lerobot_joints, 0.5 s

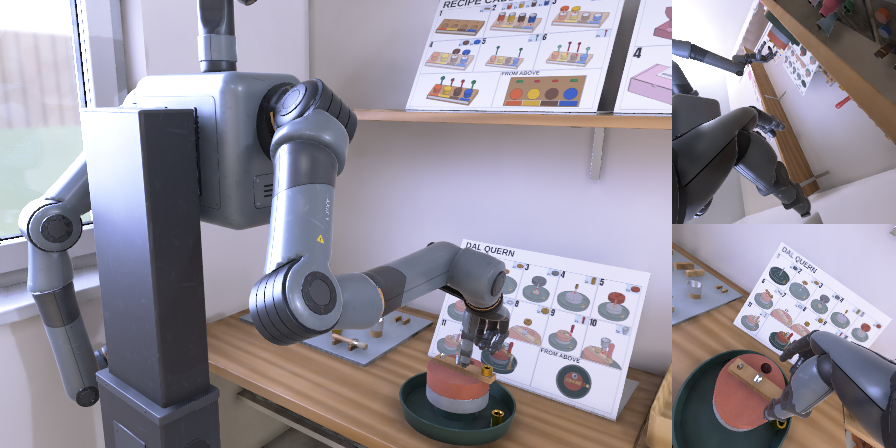R joints -41 26 8 131 40 -52 -5, 342 -361 147, 2 14 -99, 100 7 3, 49, tips 16 6 125, 27 90 127, 6 51 106, -13 54 110. L joints -53 13 -20 63 -9 104 -91, 91 266 114, 88 34 32, -28 93 -22, 96, tips 17 13 122, 29 -106 123, 6 -107 125, -18 -107 121. Torso joints 851. Base. Camera -547 -792 614, 73 64 -23, 66 -75 0
{"right_j1.pos": -40.6, "right_j2.pos": 26.5, "right_j3.pos": 7.7, "right_j4.pos": 130.5, "right_j5.pos": 40.3, "right_j6.pos": -52.1, "right_j7.pos": -5.0, "right_grip.pos": 51, "right_thumb_x.pos": 16.2, "right_thumb_y.pos": 5.6, "right_thumb_z.pos": 125.3, "right_index_x.pos": 27.5, "right_index_y.pos": 90.4, "right_index_z.pos": 126.6, "right_middle_x.pos": 5.6, "right_middle_y.pos": 51.2, "right_middle_z.pos": 106.2, "right_ring_x.pos": -13.5, "right_ring_y.pos": 54.4, "right_ring_z.pos": 109.6, "left_j1.pos": -52.8, "left_j2.pos": 13.3, "left_j3.pos": -19.8, "left_j4.pos": 62.7, "left_j5.pos": -9.5, "left_j6.pos": 103.6, "left_j7.pos": -90.5, "left_grip.pos": 100, "left_thumb_x.pos": 16.8, "left_thumb_y.pos": 12.6, "left_thumb_z.pos": 122.0, "left_index_x.pos": 29.1, "left_index_y.pos": -106.0, "left_index_z.pos": 123.5, "left_middle_x.pos": 5.6, "left_middle_y.pos": -106.9, "left_middle_z.pos": 124.6, "left_ring_x.pos": -18.0, "left_ring_y.pos": -107.0, "left_ring_z.pos": 121.0, "t1.pos": 851.1, "forward.pos": 0.0, "left.pos": 0.0, "turn_left.pos": 0.0}

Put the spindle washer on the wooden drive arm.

{"right_j1.pos": -40.6, "right_j2.pos": 26.5, "right_j3.pos": 7.7, "right_j4.pos": 130.5, "right_j5.pos": 40.3, "right_j6.pos": -52.1, "right_j7.pos": -5.0, "right_grip.pos": 73, "right_thumb_x.pos": 17.2, "right_thumb_y.pos": -12.3, "right_thumb_z.pos": 122.1, "right_index_x.pos": 29.0, "right_index_y.pos": 103.3, "right_index_z.pos": 124.3, "right_middle_x.pos": 5.6, "right_middle_y.pos": 43.8, "right_middle_z.pos": 75.1, "right_ring_x.pos": -12.9, "right_ring_y.pos": 39.7, "right_ring_z.pos": 67.4, "left_j1.pos": -52.8, "left_j2.pos": 13.3, "left_j3.pos": -19.8, "left_j4.pos": 62.6, "left_j5.pos": -9.5, "left_j6.pos": 103.6, "left_j7.pos": -90.5, "left_grip.pos": 100, "left_thumb_x.pos": 16.8, "left_thumb_y.pos": 12.6, "left_thumb_z.pos": 122.0, "left_index_x.pos": 29.1, "left_index_y.pos": -105.9, "left_index_z.pos": 123.5, "left_middle_x.pos": 5.6, "left_middle_y.pos": -106.9, "left_middle_z.pos": 124.6, "left_ring_x.pos": -18.0, "left_ring_y.pos": -107.0, "left_ring_z.pos": 121.0, "t1.pos": 851.1, "forward.pos": 0.0, "left.pos": 0.0, "turn_left.pos": 0.0}
